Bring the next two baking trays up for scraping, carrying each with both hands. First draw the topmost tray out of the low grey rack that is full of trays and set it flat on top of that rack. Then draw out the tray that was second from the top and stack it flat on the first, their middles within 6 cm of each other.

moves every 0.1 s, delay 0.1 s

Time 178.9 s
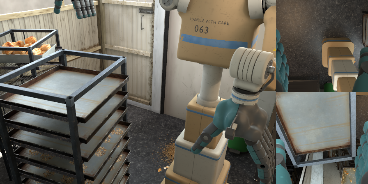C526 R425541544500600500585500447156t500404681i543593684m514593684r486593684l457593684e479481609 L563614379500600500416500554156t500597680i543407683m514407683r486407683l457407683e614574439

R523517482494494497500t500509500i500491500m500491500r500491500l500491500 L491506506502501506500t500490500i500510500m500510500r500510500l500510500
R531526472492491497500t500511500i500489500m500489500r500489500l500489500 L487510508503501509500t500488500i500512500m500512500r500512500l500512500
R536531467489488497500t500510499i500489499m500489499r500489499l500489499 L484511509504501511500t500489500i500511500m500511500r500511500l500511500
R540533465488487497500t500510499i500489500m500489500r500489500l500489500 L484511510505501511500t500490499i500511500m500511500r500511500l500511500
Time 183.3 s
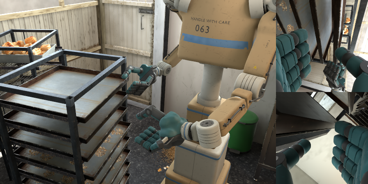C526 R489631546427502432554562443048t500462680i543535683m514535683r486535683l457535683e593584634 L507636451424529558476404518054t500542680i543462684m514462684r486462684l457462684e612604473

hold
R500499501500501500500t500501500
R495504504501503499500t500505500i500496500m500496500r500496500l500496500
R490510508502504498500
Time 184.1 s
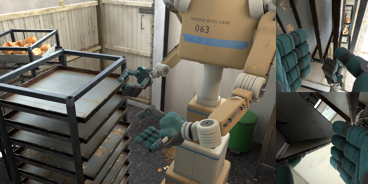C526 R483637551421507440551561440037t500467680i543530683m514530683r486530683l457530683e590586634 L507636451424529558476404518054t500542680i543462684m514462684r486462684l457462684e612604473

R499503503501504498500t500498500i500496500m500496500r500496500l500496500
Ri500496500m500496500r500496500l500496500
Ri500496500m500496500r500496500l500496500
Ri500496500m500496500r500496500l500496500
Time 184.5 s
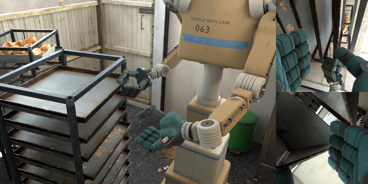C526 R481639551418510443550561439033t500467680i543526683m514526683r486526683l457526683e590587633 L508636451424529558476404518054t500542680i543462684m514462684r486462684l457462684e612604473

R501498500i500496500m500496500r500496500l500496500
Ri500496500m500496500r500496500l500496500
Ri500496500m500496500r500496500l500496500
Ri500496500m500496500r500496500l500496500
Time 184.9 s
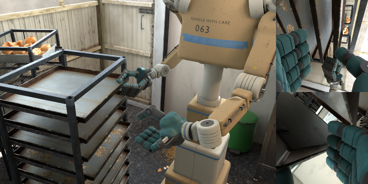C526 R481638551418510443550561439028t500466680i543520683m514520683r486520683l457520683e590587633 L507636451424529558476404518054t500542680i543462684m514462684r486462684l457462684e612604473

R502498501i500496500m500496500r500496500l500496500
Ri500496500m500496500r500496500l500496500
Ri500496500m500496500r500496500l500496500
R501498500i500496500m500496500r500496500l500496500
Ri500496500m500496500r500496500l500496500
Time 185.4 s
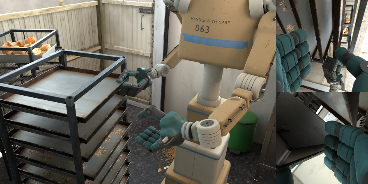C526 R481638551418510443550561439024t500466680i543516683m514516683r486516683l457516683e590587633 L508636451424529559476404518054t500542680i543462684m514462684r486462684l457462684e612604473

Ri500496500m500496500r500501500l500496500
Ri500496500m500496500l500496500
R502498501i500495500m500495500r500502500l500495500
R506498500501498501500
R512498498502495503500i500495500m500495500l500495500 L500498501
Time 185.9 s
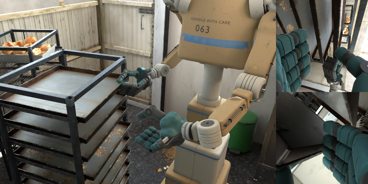C526 R482638551418510443550561439020t500466680i543513683m514513683r486513683l457513683e590586633 L508636451424529558476404518054t500542680i543462684m514462684r486462684l457462684e612604473

R520499495502490504500t500504500i500499500m500499500r500499500l500499500 L496498503
R527500492503486505500t500508498i500499499m500499499r500499499l500499499 L491498505
R532501492504484506500i500499499m500499499r500499499l500499499 L489498506
R534501492504484507500t500512497i500499499r500499499 L489497505
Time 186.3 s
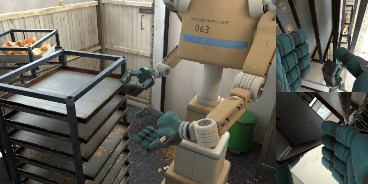C526 R489638549426508433554566448021t500463681i543510683m514510683r486510683l457510683e591584635 L505637452424529559476404518054t500542680i543462684m514462684r486462684l457462684e610603473

R536501491503483508500m500499499l500499499 L489497505
R537500490503483508500t500511497i500499500r500499500 L489497506
R538501489503484509500t500511497m500499500l500499500 L489497506
R540500488502485510500t500511497i500499500r500499500 L488497506
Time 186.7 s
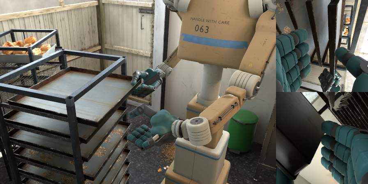C526 R502638544442505418557574464017t500466680i543509682m514509682r486509682l457509682e592582636 L499636455425529559477404518054t500542680i543462684m514462684r486462684l457462684e607601473

R538500489502486509500t500511497i500498500m500498500l500498500 L488497506
R534500490502488508500t500511497i500498499m500498499r500498499l500498499 L489498505
R527499492501490507500t500511497i500497499m500497499r500497499l500497499 L489497505
R521499494500492506500t500511497m500497499l500497499 L490498506
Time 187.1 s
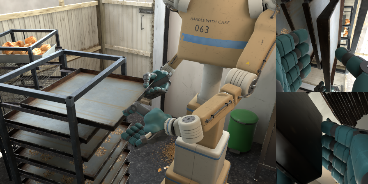C526 R517639539458502409553582477012t500471679i543508682m514508682r486508682l457508682e596581633 L493636457424529559477404517054t500542680i543462684m514462684r486462684l457462684e602599473

R513499497500495504500t500511497i500497499m500497499r500497499l500497499 L494498504
R507499499500497502500t500511497i500497499m500496499r500497499l500497499
Rt500511497i500496499r500497499l500496499
Rt500511497m500496499r500496499
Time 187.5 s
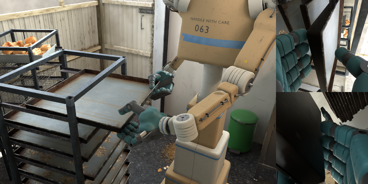C526 R522639537464500407550584481007t500474679i543507682m514507682r486507682l457507682e597582632 L490636458424529559477404518054t500542680i543462684m514462684r486462684l457462684e600597473

Rt500511497i500496499m500495499r500496499l500496499
Rt500511496i500495498m500494498r500495498l500495498
Rt500505498i500498499m500497499r500498499l500498499 L500498501500501500500t500495500i500505500m500505500r500505500l500505500
R501497500t500498500i500501500m500501500r500501500l500501500 L499499501
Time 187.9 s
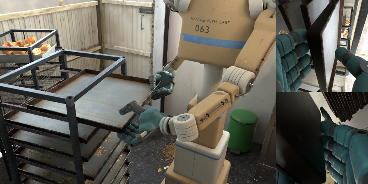C526 R523639537464501407550584482002t500478678i543505682m514505682r486505682l457505682e597581633 L490636458424529558476404518054t500542680i543462684m514462684r486462684l457462684e600597473

Rt500497501i500502500m500502500r500502500l500502500 Lt500495500i500505500m500505500r500505500l500505500
Rt500496501i500502500m500502500r500502500l500502500 L500499500t500495500i500505500m500505500r500505500l500505500
Rt500496501i500502500m500502500r500502500l500502500 Lt500495500i500505500m500505500r500505500l500505500
Rt500496501i500503500m500503500r500503500l500503500 L499498500499501501500t500495500i500505500m500505500r500505500l500505500
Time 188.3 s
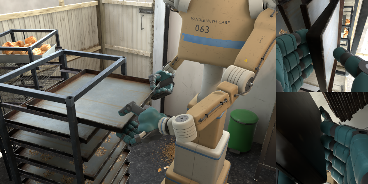C526 R523639537465501407550585481006t500476678i543508682m514508682r486508682l457508682e596581633 L489636458425529559477404518044t500537680i543467683m514467683r486467683l457467683e599596472

Rt500488501i500513500m500513500r500513500l500513500 L499499500t500495500i500505500m500505500r500505500l500505500
R501498500t500480501i500519501m500525500r500523501l500519501 Lt500495500i500505500m500501500r500501500l500501500
Rt500483501m500519500 L500498501500500500500t500495500i500499500m500499500r500499500l500499500
Rt500490501i500514501m500515501r500514501l500514501 L499498501t500495500
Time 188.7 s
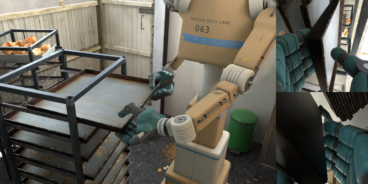C526 R523639537465500406550585481026t500467680i543519683m514519683r486519683l457519683e596582633 L488637458425529560477404519034t500532680i543472684m514472684r486472684l457472684e598594471

Rt500497500 L499498501500501500500t500495500
Rt500501500i500504500r500504500l500504500 L500499500t500495500
Rt500503500i500502500m500502500r500502500l500502500 L500500500t500495500
Rt500504500 L500499500t500495500
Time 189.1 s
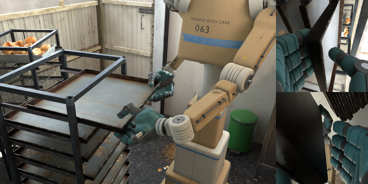C526 R523639537465500406550585481048t500459680i543532684m514532684r486532684l457532684e596582633 L487637458426529561477404519030t500527680i543471684m514471684r486471684l457471684e596592470

R506493501500498499500t500504500 Lt500495500
R512485503500494498500 Lt500495500
R517482506501489496500 L502498501t500495500
R518484508501485493500 Lt500495500
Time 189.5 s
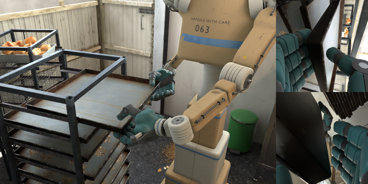C526 R525636537469500405552584483046t500462680i543533684m514533684r486533684l457533684e597579634 L487637458426529560477404519026t500522680i543471684m514471684r486471684l457471684e596592469

R516489508501484491500t500501500 Lt500495500
R513495506501484490500 Lt500495500
R513497505502485490500 Lt500495500
R512497506504485491500 Lt500495500
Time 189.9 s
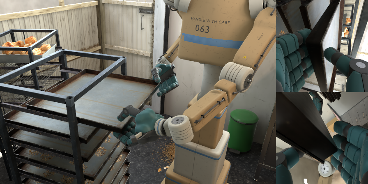C526 R532632540492505400565576499045t500463680i543533684m514533684r486533684l457533684e587575646 L487637458426529560477404519021t500517680i543471684m514471684r486471684l457471684e596591469

R512496508505485491500 Lt500495500
R512496508506485491500 Lt500499500i500501500m500501500r500501500l500501500
R511495509507484492500 Lt500492496i500505499m500505499r500505499l500505499
R510495510508484493500 Lt500498500i500505500m500505500r500505500l500505500
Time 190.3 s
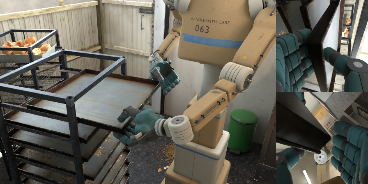C526 R537631543516512402573565520045t500463680i543533684m514533684r486533684l457533684e573571654 L487637458426529560477404519016t500513680i543471684m514471684r486471684l457471684e596592469

R509494510508485494500 Li500505500m500505500r500505500l500505500
R509493511509485494500 Li500504500m500504500r500504500l500499500
R509491511509485495500 Li500505500m500500501r500499500
R509491511509485497500 Lt500494497i500503499m500503499r500503499l500503499
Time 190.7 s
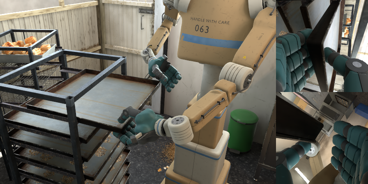C526 R542629548541521411572553546045t500463680i543533684m514533684r486533684l457533684e554566661 L487637458426530560477404519010t500511680i543475684m514475684r486475684l457475684e596592469

R509490511510484498500 Lt500486493i500507498m500507498r500507498l500507498
R508489512510484499500 Lt500479489i500510497m500510497r500510497l500510497
R507488512509484500500 L503497500t500483490
R507487512509484501500 L505496500t500486493i500510497m500510497r500510497l500510497
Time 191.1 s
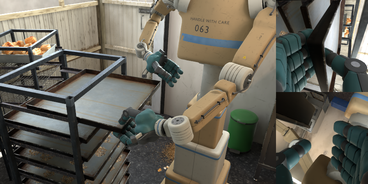C526 R545625553561532428560541569045t500463680i543533684m514533684r486533684l457533684e533557663 L487637458426530560477405519001t500504677i543477683m514477683r486477683l457477683e596592469

R506486511510484501500 L508496498
R504486510510484501500 L512496497
R500487509510484501500 L518496494t500488494
R495489507511486501500 L524496492
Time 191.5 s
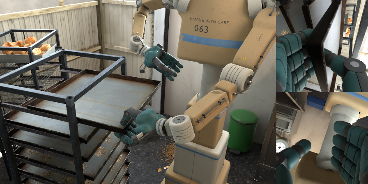C526 R547620559576542451540530587045t500463680i543533684m514533684r486533684l457533684e510546659 L488638458426531560476405520000t500502676i543477683m514477683r486477683l457477683e598594470

R490493504513489500500 L531496488
R486496500514492499500 L538496485
R484498497513495499500 L544496482
R486499496513497500500 L547496481501500501500
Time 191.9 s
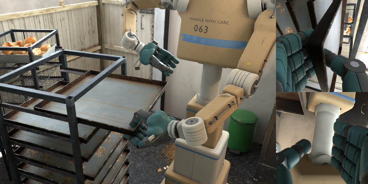C526 R542617561583550475523511597045t500463680i543533684m514533684r486533684l457533684e494544650 L500638454426531560476405520000t500502676i543478683m514478683r486478683l457478683e606600471

R489499496512497500500 L548496481
R493499496512497501500 L548496481
R495498496512496503500 L547496482501500502500t500489495i500510497m500510497r500510497l500510497
R497498496511494506500 L544496483
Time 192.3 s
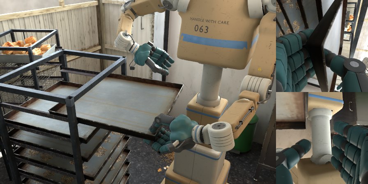C526 R537617560584553489518492598045t500463680i543533684m514533684r486533684l457533684e492556645 L519638446426532559475405520000t500502676i543478683m514478683r486478683l457478683e620605470

R498500495510493509500 L539496484
R497502494508494511500 L533496486
R494504493507496511500 L528496489501500501500
R491507491507499509500 L523495492
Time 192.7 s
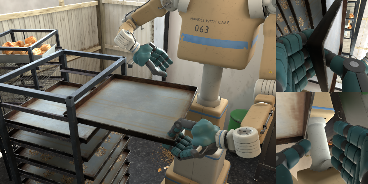C526 R534618558577564505511479597045t500463680i543533684m514533684r486533684l457533684e493573637 L535638439426532559475405520000t500502676i543478683m514478683r486478683l457478683e631607467

R492506493506501506500 L516495494
R497502497
R500500500500500501500
hold
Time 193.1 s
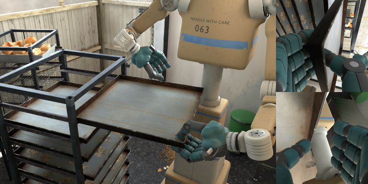C526 R530621555571570511513472595045t500463680i543533684m514533684r486533684l457533684e495584629 L541638437426533559474405520000t500502676i543478683m514479683r486478683l457478683e636607466

hold
hold
R502498501
R503498502
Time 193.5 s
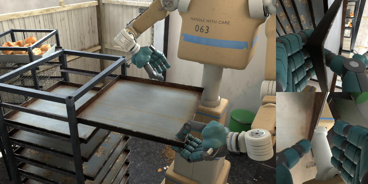C526 R530621555570570511513472595045t500463680i543533684m514533684r486533684l457533684e495583630 L541637437426532559475405520000t500502676i543478683m514478683r486478683l457478683e636607466

R503498502
hold
Lt500490495
hold
R501499501t500502500i500498500m500498500r500498500l500498500
R496504502499501501500t500505500i500495500m500495500r500495500l500495500
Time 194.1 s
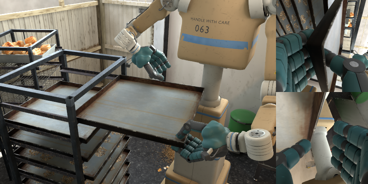C526 R531621555570570510513472595045t500463680i543533684m514533684r486533684l457533684e495583630 L541637437426532559475405520000t500502676i543478683m514478683r486478683l457478683e635607466

R491510503497502501500i500495500m500495500r500495500l500495500
R492515504496503500500t500505500i500495500m500495500r500495500l500495500
R496517504496503501500t500505500i500495500m500495500r500495500l500495500
R497515504496503501500t500505500i500495500m500495500r500495500l500495500
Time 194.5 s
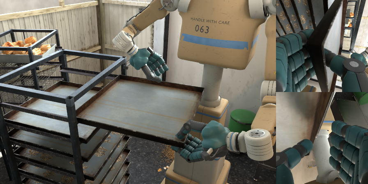C526 R528625556571571506516476596036t500467680i543528684m514528684r486528684l457528684e495579634 L541637436426532559475405520000t500502676i543478683m514478683r486478683l457478683e635607466

R495512505497503501500t500505500i500495500m500495500r500495500l500495500
R493509505498502501500t500504500i500495500m500495500r500495500l500495500
R493505504498501501500t500504500i500495500m500495500r500495500l500495500
R495502504t500504500i500495500m500495500r500495500l500495500 Lt500491496i500510496m500510496r500510496l500510496
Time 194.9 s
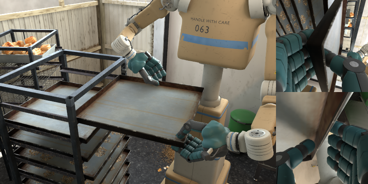C526 R525632557570571500520480596025t500472680i543523684m514523684r486523684l457523684e497576638 L541637437426532559475405520000t500502676i543478683m514478683r486478683l457478683e635607466

R497500503t500504500i500495500m500495500r500495500l500495500
R498500502t500504500i500495500m500495500r500495500l500495500
Rt500504501i500495500m500495500r500495500l500495500
Rt500504501i500495500m500495500r500495500l500495500
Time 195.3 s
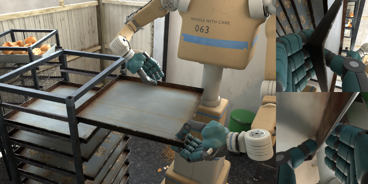C526 R523633558570571499520482596015t500476680i543517684m514517684r486517684l457517684e496573639 L541637437426532559475405521000t500502676i543479683m514479683r486479683l457479683e636607466

R502500501t500504501i500495500m500495500r500495500l500495500
Rt500505500i500495500m500495500r500495500l500495500
R503500502t500499500i500495500m500495500r500495500l500495500
Rt500505498i500499499m500499499r500499499l500499499
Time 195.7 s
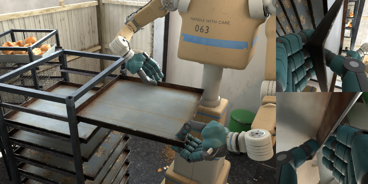C526 R522633558570571499520482596006t500479681i543511684m514511684r486511684l457511684e496573639 L541637437426532559476405521000t500502676i543479683m514479683r486479683l457479683e636607466

Rt500512495i500497498m500497498r500497498l500497498
Rt500520491i500495497m500495497r500495497l500495497
Rt500522490i500493497m500493497r500493497l500493497 L502497500
Rm500493497r500493497
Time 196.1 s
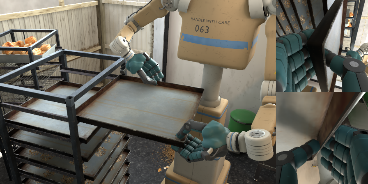C526 R523633558570572499520482596000t500483679i543508682m514508682r486508682l457508682e496574639 L541637437426532559476405520000t500502677i543479683m514479683r486479683l457479683e636607466

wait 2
R502497502 L503496499502499503500
R503495501500500501500 L504496498503499506500
R505492500 L505496497503500508500
R506490499 L505495497503500510500
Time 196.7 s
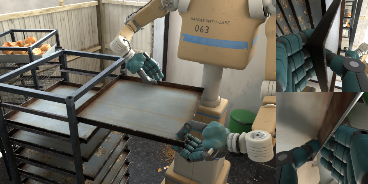C526 R523633558570572498521482596000t500483679i543508682m514508682r486508682l457508682e496573639 L542637437425529559478404519000t500503677i543479683m514479683r486479683l457479683e636607466

R506490499 L505495497503500510500
R505490499 L505496498502500509500
L504496499500500507500
L503496500
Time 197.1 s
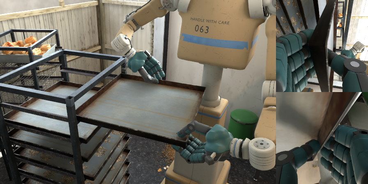C526 R524630557569572498521482596000t500483679i543508682m514508682r486508682l457508682e495572639 L543636436423519560487402514001t500505678i543479683m514479683r486479683l457479683e636606465

hold
hold
R509495499501500500500 L507496498499501505500
R516494496 L513495495499502505500
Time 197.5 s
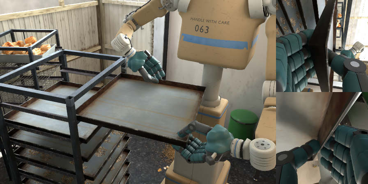C526 R524630557569572498521482596000t500483679i543508682m514508682r486508682l457508682e495572639 L543636436422519560487402514001t500505678i543479683m514479683r486479683l457479683e637606465

R523494492i500493497m500493497r500493497 L520495491t500486493i500509497m500509497r500509497l500509497
R526492489 L523495489
R526492487500500500500 L523494487
R523492484 L521491484
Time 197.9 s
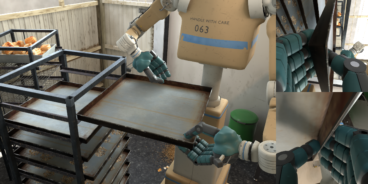C526 R533629553569572499522481596000t500483679i543508682m514508682r486508682l457508682e503584636 L550636432423518561487402514000t500505678i543479683m514479683r486479682l457479682e640605462

R515489479499501500500 L517488479
R505486474497501500500 L511486475499500504500
R495481469496501501500 L504481472499499504500
R487477467495501502500 L498476471499498504500
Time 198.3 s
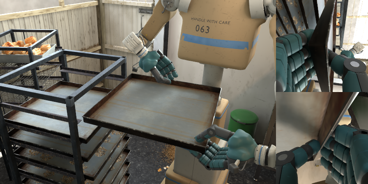C526 R539626544569572496523483596000t500483679i543508682m514508682r486508682l457508682e510598625 L556632423422518560488402513000t500505678i543479683m514479682r486479682l457479682e642600455

R485470468495502502500t500519492i500492496l500493497 L494469471498498506500
R486464469495502502500 L492463472498499506500
R488460471496502502500 L492458474
R487458473497502502500 L490456476499500504500
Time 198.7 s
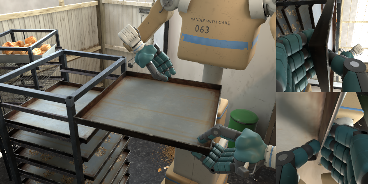C526 R533614529567574491526489596000t500484679i543508682m514508682r486508682l457508682e496597612 L554621408420517558488402513000t500504678i543479682m514479682r486479682l457479682e638590445

R482458478498502503500 L484457481499499504500
R476459483499501504500 L478458486
R469464491499500503500 L471463495
R461469499500500503500 L464467503498499504500
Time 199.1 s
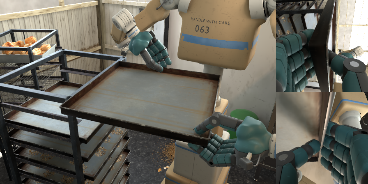C526 R525597519563577488528492596000t500484679i543508682m514508682r486508682l457508682e477584601 L546604398419517556488402513000t500504678i543479682m514479682r486479682l457479682e632579437

R456477508501499503500 L461476512
R455484514501499503500 L460483518499499504500
R455491517500499503500 L460490521499499504500
R455495520500499503500 L460495523
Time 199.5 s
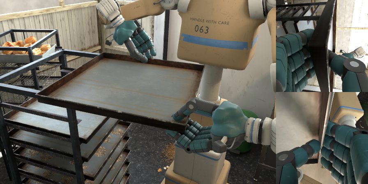C526 R506587520560579490527491596000t500484679i543508682m514508682r486508682l457508682e465557608 L528594400418517555488402513000t500503677i543479682m514479682r486479682l457479682e623576437

R456497522500499503500t500518492i500490495m500492496r500491496 L460498525499499504500
R456499523500498502500 L461499526
R457501525501498502500 L462501527498499504500
R458502526 L463502528498498504500
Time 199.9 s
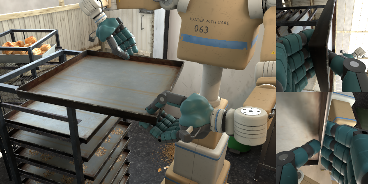C526 R485587529559580491526491596000t500484679i543508682m514509683r486508682l457508682e465537616 L510594409417517554488402512000t500503677i543479682m514479682r486479682l457479682e613578442

R459502527501498503500 L464503529
R461503528 L465503530499499503500
R463504528501498503500 L466503529498498503500
R465505528 L468504529
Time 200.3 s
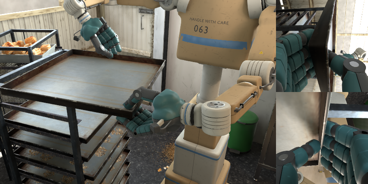C526 R465589539558581493524491597000t500484679i543508682m514508682r486508682l457508682e466531619 L493596420416517552488401512000t500503677i543479682m514479682r486479682l457479682e604580449

R468506527501498503500 L471505527498499504500
R471507525 L473506526
R476509523 L478508524498499503500
R481511521 L483509521498499503500
